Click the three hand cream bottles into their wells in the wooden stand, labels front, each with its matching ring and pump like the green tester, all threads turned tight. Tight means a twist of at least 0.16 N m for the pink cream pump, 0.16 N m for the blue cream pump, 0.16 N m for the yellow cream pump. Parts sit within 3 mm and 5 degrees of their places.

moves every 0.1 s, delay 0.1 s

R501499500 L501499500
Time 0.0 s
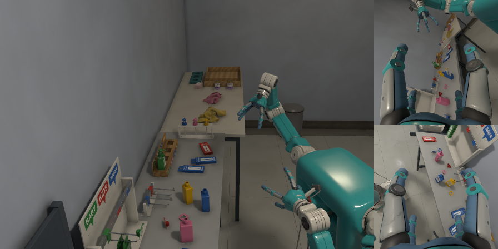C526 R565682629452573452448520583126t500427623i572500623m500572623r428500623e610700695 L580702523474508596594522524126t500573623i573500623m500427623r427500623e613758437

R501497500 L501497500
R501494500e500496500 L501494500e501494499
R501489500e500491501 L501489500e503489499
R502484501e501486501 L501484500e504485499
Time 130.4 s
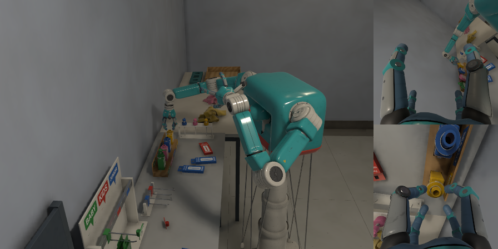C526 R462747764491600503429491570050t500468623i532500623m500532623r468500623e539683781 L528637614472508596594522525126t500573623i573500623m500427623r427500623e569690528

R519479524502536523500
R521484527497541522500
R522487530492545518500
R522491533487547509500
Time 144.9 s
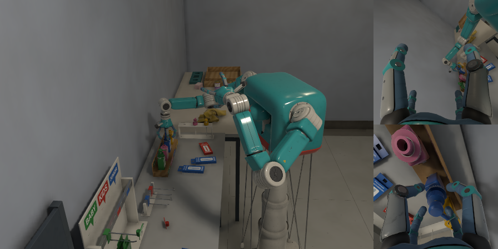C526 R457755736500600500461500592059t500464623i536500623m500537623r464500623e526702758 L528637614472508596594522525126t500573623i573500623m500427623r427500623e569690528

R501499500501447500500
R501499500500447500500
R501498500500447500500
R501498500500447501500
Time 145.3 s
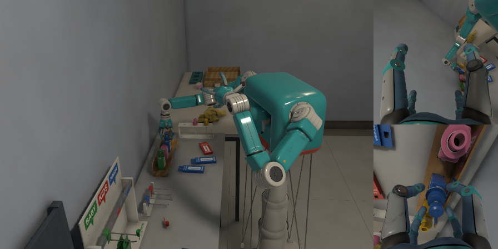C526 R457755737501600500407501537059t500464623i536500623m500537623r464500623e525699760 L528637614472508596594522525126t500573623i573500623m500427623r427500623e569690528

R500498500500447501500e498490506
R501498500501447500500
R501498501501447500500
R501499500500447500500
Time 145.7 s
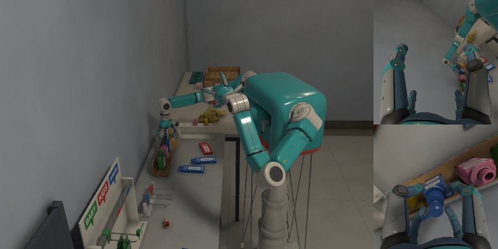C526 R457755736501600501408501461059t500464623i536500623m500537623r464500623e524695762 L528637614472508596594522525126t500573623i573500623m500427623r427500623e569691528

R500499501500447500500
R500498500500447500500
R501498500500447501500
R501499500501446501500
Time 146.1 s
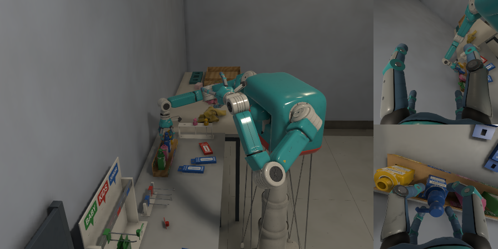C526 R457755737501600500462501407059t500464623i536500623m500537623r464500623e524693763 L528637614472508596594522525126t500573623i573500623m500427623r427500623e569691528

R501499501501446501500
R501498500500447500500
R501498500500447500500
R500498500501447500500t500507500i492500500m500493500r507500500
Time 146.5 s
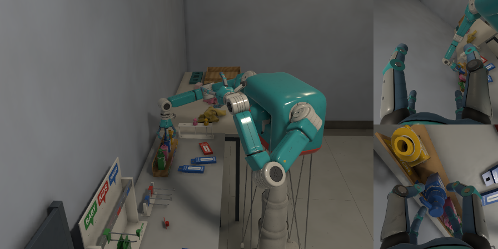C526 R457755737501600500539500408059t500464623i536500623m500537623r464500623e523691763 L528637614472508596594522525126t500573623i573500623m500427623r427500623e569691528

R501498500501447501500t500512500i488500500m500488500r512500500
R501499500500457501500t500512500i487500500m500488500
R501499501500477500500t500512500i487500500m500488500r512500500
Rt500512500i487500500m500488500r512500500
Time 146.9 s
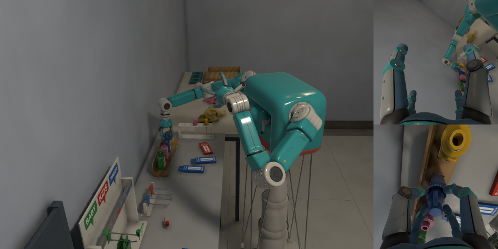C526 R457755737500600500588500453038t500475623i525500624m500527623r473500623e523689764 L528637614472508596594522525126t500573623i573500623m500427623r427500623e569691528

Rt500510500i494500499m500488500r512500500
R501499499t500499500i498500499m500499500r503500500
Rt500506497i489500495m500491496r508500496
Rt500512493i480500490m500483490r516500491
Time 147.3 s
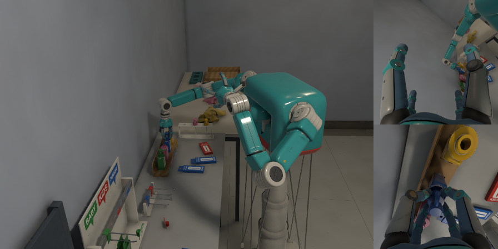C526 R457755737501600500589500454028t500479624i521500624m500521625r479500625e523689764 L528637614472508596594522525126t500573623i573500623m500427623r427500623e569691528

Rt500513493r517500491
Rt500512494i482500491m500484492r516500492
hold
hold
R501498500500522500500
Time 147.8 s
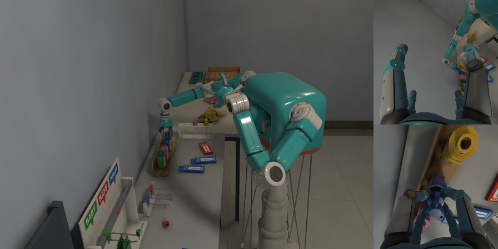C526 R457755737501600501589500454026t500481623i519500623m500520623r480500623e523689764 L528637614472508596594522525126t500573623i573500623m500427623r427500623e569691528

R501498500500543500500
R501499500499552500500e501501500
R501499500499553500500
R501498500500553500500t500512494i482499491r516499492
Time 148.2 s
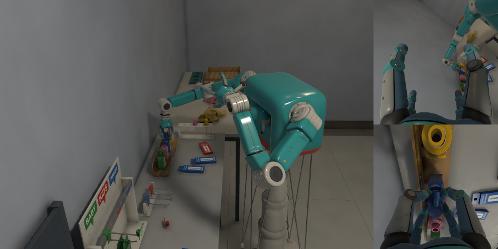C526 R457755737501600500548500412026t500481623i519500623m500520623r480500623e523690764 L528637614472508596594522525126t500573623i573500623m500427623r427500623e569690528

R501499500500553500500m501484492
R500499500499554500500i482499491
R500499500499554500500i482499491
R500499500499553500500t500513494i480499490m501482491r517499491
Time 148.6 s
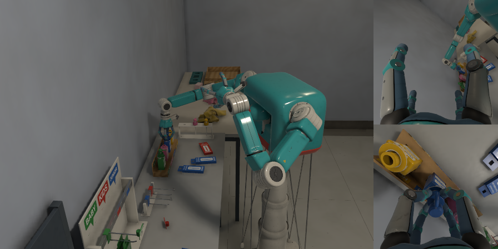C526 R457755737501600501471501404026t500481623i519500623m500520623r480500623e524693763 L528637614472508596594522525126t500573623i573500623m500427623r427500623e569691528

R500499500500553500500t500514493i478499489m501480490r520499490
R500499500500553500500t500515493i477499488m501479489r521499489
R500499500499553500500t500516492i476499487m501478488r521499488
R500499500499553500500i477499487m501478488r521499488
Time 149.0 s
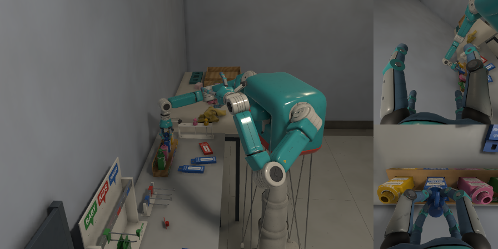C526 R457755736501600501412501452025t500481623i519500623m500520623r480500623e524696761 L528637614472508596594522525126t500573623i573500623m500427623r427500623e569691528

R501499500500554500500i477499487m501478488r521499488
R501499501500554500500
R501499501499553500500
R501499501499553500500
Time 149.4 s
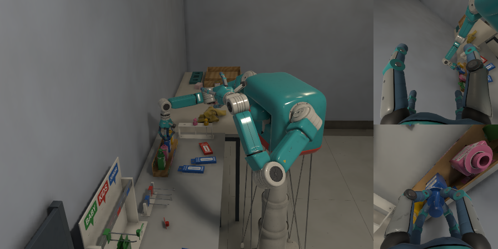C526 R457755736501600500404501529025t500481623i519500623m500520623r480500622e525699760 L528637614472508596594522525126t500573623i573500623m500427623r427500623e569690528

R501499501500553500500
R501499501500553500500
R501499501500553500500
R501499501500553500500i477499487m501478488r521499489e501506495
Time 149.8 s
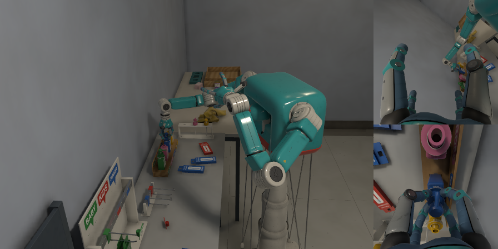C526 R457755736501600500452500588025t500481623i519500623m500520623r480500622e526703757 L528637614472508596594522525126t500573623i573500623m500427623r427500623e569690528

R501499501500553500500i477499487m501478488r521499489
R502499501500554500500i477499487m501478488r521499489
R502499501499550500500t500512494i482499491m501483492r516499492
R502499501500530500500t500504499i493500498m500494498r506500498
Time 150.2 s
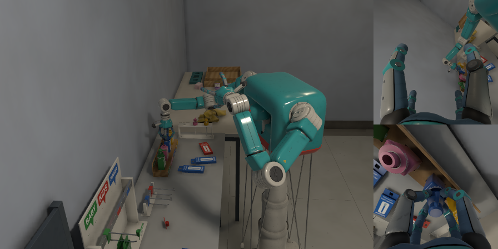C526 R457755736500600500528500596025t500481623i519500623m500520623r480500622e527706754 L528637614472508596594522525126t500573623i573500623m500427623r427500623e569690528

R502499501500508500500t500499500i501500500m500501500r499500500
Rt500498500i502500500m500502500r498500500
Rt500497500i503500500m500503500r497500500
Rt500496500i504500500m500504500r496500500
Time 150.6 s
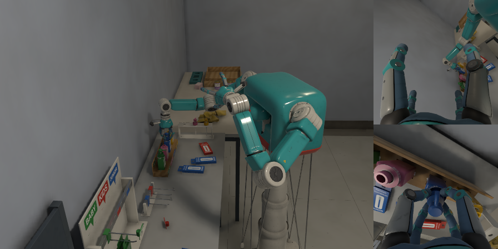C526 R457755737500600500543500590030t500478623i521500624m500521623r478500623e527706754 L528637614472508596594522525126t500573623i573500623m500427623r427500623e569690528

R501499500500498500500t500488499i513500499m500512500r488500500
R501498499500492500500t500485499i514500499m500514500r487500500
R500498499500483500500t500489499r489500500
R500498500500468500500t500495500
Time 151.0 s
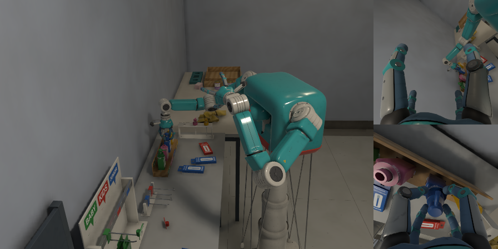C526 R457755737501600500536500593053t500466623i532500623m500532623r468500623e527706754 L528637614472508596594522525126t500573623i573500623m500427623r427500623e569690528

R500498500500455500500i503500500r497500500
R500498500500450501500
R501498500500449501500
R501498500501449500500e498489508
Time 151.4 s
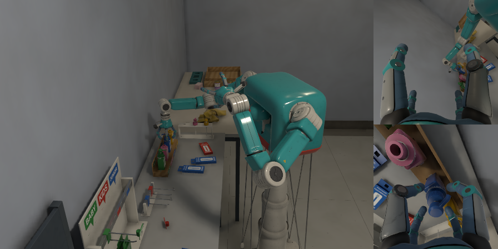C526 R457755737501600500472500596060t500463623i536500623m500537623r464500623e526703757 L528637614472508596594522525126t500573623i573500623m500427623r427500623e569690528

R501498500501448500500
R500499501500448500500
R500499500500449500500
R501498500500449500500
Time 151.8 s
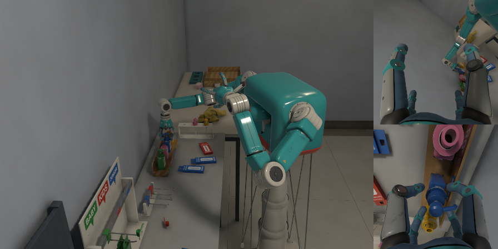C526 R457756737501600501413500550060t500463623i537500623m500537623r464500623e525699759 L528637614472508596594522525126t500573623i573500623m500427623r427500623e569690528

R501498500500449500500
R501498500500449500500
R501499500500448500500
R500498500500448501500
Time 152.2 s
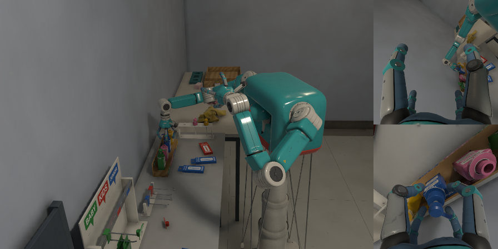C526 R457755737501600500403501477060t500463623i537500623m500537623r464500623e525696761 L528637614472508596594522525126t500573623i573500623m500427623r427500623e569690528

R500498500501449501500
R501498500501449500500
R501499501501448500500
R501499501500448500500
